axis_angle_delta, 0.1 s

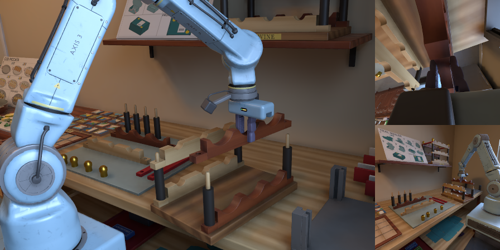R 468 -234 198, -1 0 -100, -20 -98 0, 21. Camera -258 -655 492, 74 60 -30, 61 -79 -6

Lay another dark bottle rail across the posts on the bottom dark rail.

position: -0.4 -1.7 -0.7; rotation: 0.00 0.00 1.00 2.5; gripper: 0.0
